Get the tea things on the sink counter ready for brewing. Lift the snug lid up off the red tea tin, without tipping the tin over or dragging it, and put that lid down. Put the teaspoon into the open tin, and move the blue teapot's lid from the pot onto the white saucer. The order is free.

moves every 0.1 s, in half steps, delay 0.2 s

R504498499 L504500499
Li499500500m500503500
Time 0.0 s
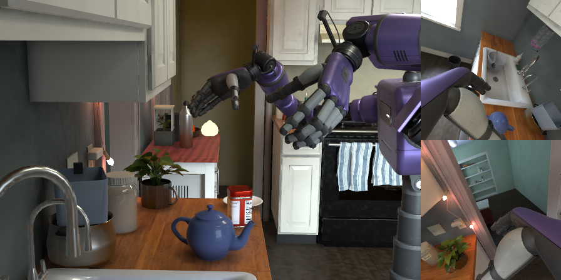C510 R503560811473563427409508540168t526482716i537682718m507683719r478684713l451681680e616584930 L549542620419557511488465593168t526518716i537318718m507317719r478316713l451319680e702497573

Li496500500m500534497r500518502l500504502
Li493500499m501576474r501572489l503539511
Li492500499m503592433r503602448l510593492
Li494499499m503564427r504583408l513603443
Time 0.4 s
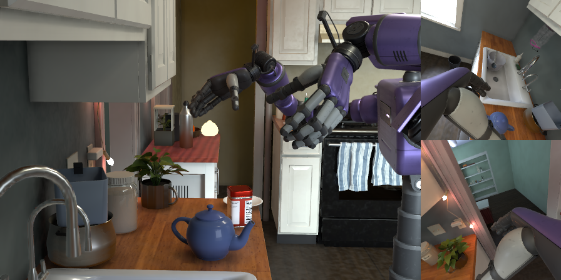C510 R503560811473563427409508540168t526482716i537682718m507683719r478684713l451681680e616583930 L549542620419557511488465593143t526519716i531318718m508381702r478371708l453348690e702497573

Lm503525450r503535422l508562421
Li499500500r501505461l502515441
Lm500501490l500499479
Lm500500493r501500497l500498493
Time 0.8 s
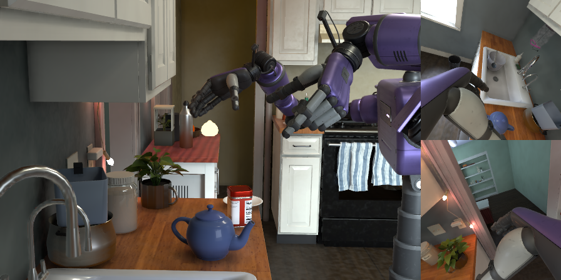C510 R503560811473563427409508540168t526482716i537682718m507683719r478684713l451681680e616583930 L549542620419557511488465593122t526519716i527317717m511424637r482430619l462434613e702497573

Ll501498495
R503498501 Lm500500498r500500499l501500497
Ll501500498
hold
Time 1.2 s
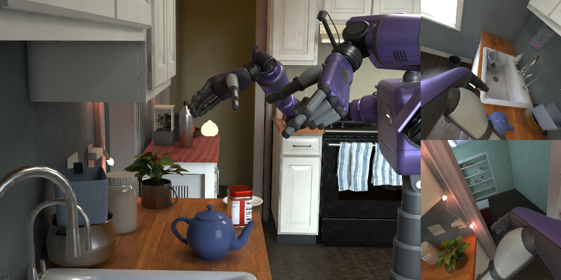C510 R503560811473563427409508540168t526482716i537682718m507683719r478684713l451681680e616584930 L549542620419557511488465593122t526519716i527317717m511424630r483430616l463432605e702497573

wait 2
Ri498500500m500491500r500499500
Ri495500500m500450492r500469501l501490505
Ri492500499m502408456r501417481l505446510
Ri492500499m503415426r504395429l512398479
Ri496501500m501454427r503431414l511405430
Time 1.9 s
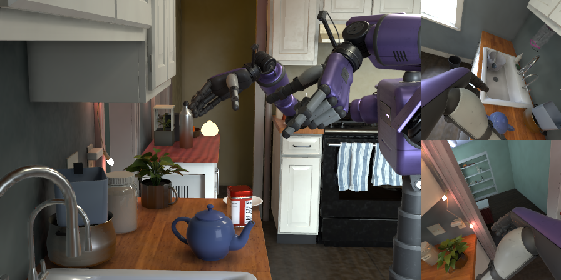C510 R503560811474563427409508540156t526482716i533682718m507645715r478661714l452672684e616584930 L549542620419557511488465593122t526519716i527317717m511424630r483430616l463432605e702497573

Ri497501500m501487460r502477433l504452420
Rm501498485r501498473l502495452
Rm501499495l501503485
Rr501500496l501501495
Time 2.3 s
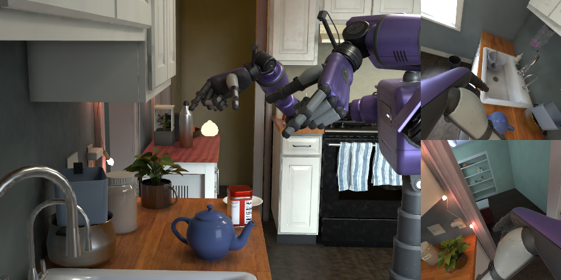C510 R503560811473563427409508540122t526481716i527682717m510577633r482570620l462567609e616583930 L549542620419557511488465593122t526519716i527317717m511424630r483430616l463432605e702497573

hold
hold
hold
hold
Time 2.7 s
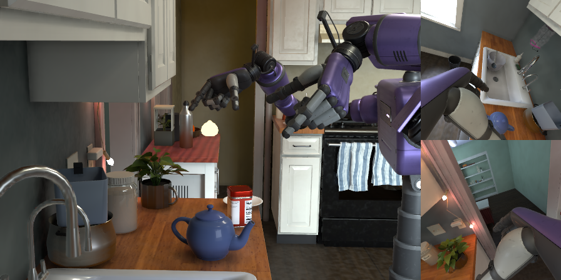C510 R503560811473563427409508540122t526481716i527682717m511576630r483570616l462568604e616584930 L549542620419557511488465593122t526519716i527317717m511424630r483430616l463432605e702497573

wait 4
R505504485498498501500t500502501i500491502 L501504508499500498500t500498501i500509502
R509514471498496501500t500510501i500482502 L496514518497500497500t500490501i500518502
R510528452496492501500t500514502i500482502 L487530536494500496500t500486501i500517501e434422547
R510536439494490502500t500513501i500487500 L482544551493500492500t500487501i500512500e416406562
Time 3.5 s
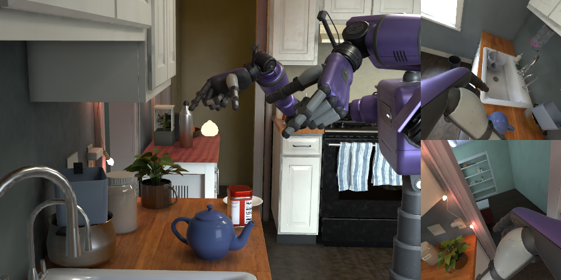C510 R504561809474562426408508539118t526482716i527676719m511576630r483570616l462568604e615585929 L549543621419558511488466593118t526518716i527324719m511424630r483430616l463432605e699495574

R512542432494488502500i500488500 L482548562492502490500i500512500e398412564
R511540430492488503500i500489500 L482550562492502490500i500513500
R514540425492488503500t500504498i500488500 L481550560495502491500t500496498i500513500
R514542425492490503500t500511500i500495500 L480552562497504491500t500490500i500506500
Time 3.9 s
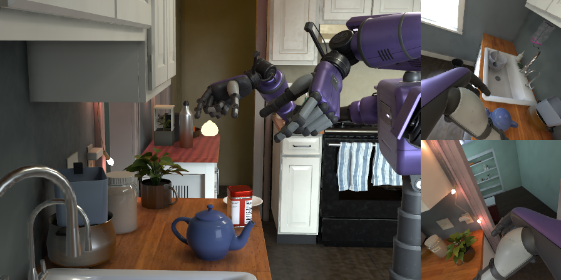C510 R506570794480559422405508530091t527498718i527653719m511576630r483570616l462568604e613592924 L544554633423564504483474595091t527502718i527347719m511424630r483430616l463432605e685477588

R514544425492488503500t500512500i500495500 L479552565494506489500t500488500i500505500
R514546421492488503500t500512500i500497500 L477554568494506489500t500488500
R515548418491486503500t500511500 L474556571496506489500t500489500
R514546421491488503500t500502500i500497500 L475556568496504489500t500499500i500503500
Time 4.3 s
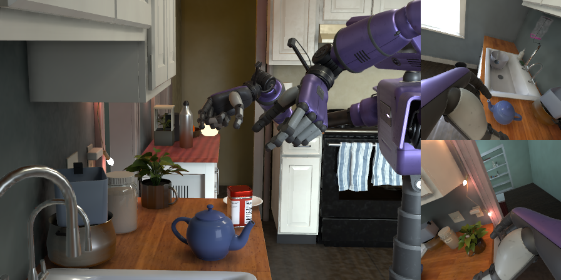C510 R508579777487555418403507521074t527511718i527645720m511576630r483570616l462568604e611600917 L540566646428570499481482596074t527489718i527355719m511424630r483430616l463432605e665464604

R514544425492490503500t500510500i500486499m500500496r500501497l501501497e494554453 L478552563496504489500t500490500i500513500m500500497r500499497l500499497e370502565
R513538430492490503500t500504500i499500500m500499500r500501500l501500500e496550453 L479548561496506489500t499496500i499500500m500499500r500499500l501500500e365530533
R513538430492490503500m500500501r500500501 L481548555497506491500t500496500m500500501r500500501e364550517
R512536432492490503500 L479550554497504492500i500493500l500500501e365560514
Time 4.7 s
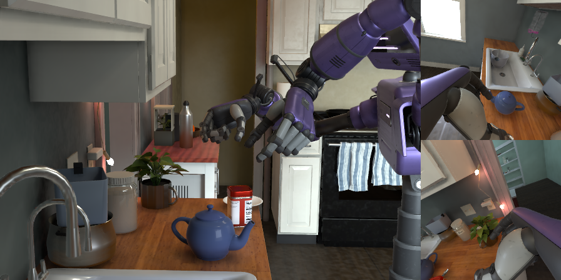C510 R511589761494551414401507511060t527521718i526636719m511576628r483571614l463569603e610610909 L535578660434575494479490597060t526480718i527363719m511424628r483429614l463431603e642461620

R511540437494490502500i500502500 L480548556497504492500e369570515
R510536439494492502500 L479544554497504492500e376576514
R512534438494492502500 L482544551497504492500e380582515
R514536431492490503500 L483548547498504494500e384590514
